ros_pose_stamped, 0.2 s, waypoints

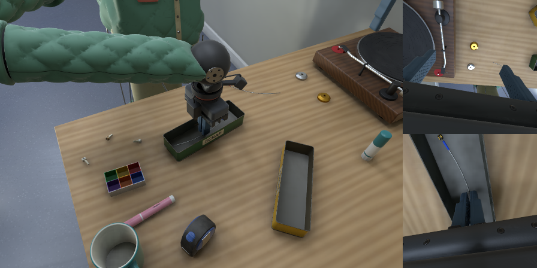R 614 -8 26, 0 0 -100, 96 29 0, 4. L 645 422 278, 0 0 -100, 0 -100 0, 110. Camera 1044 -185 576, -59 23 -78, 33 94 3
right_pose: {position: {x: 0.6144, y: -0.0076, z: 0.0264}, orientation: {x: -0.596, y: -0.803, z: 0.001, w: 0.002}}
right_gripper: {position: 0.0037}
left_pose: {position: {x: 0.6453, y: 0.4218, z: 0.2776}, orientation: {x: 1.000, y: 0.000, z: -0.001, w: 0.001}}
left_gripper: {position: 0.1100}

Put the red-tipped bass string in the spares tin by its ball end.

right_pose: {position: {x: 0.6105, y: -0.0043, z: 0.0667}, orientation: {x: -0.609, y: -0.794, z: -0.002, w: -0.001}}
right_gripper: {position: 0.0000}
left_pose: {position: {x: 0.6451, y: 0.4218, z: 0.2777}, orientation: {x: 1.000, y: 0.000, z: 0.000, w: 0.000}}
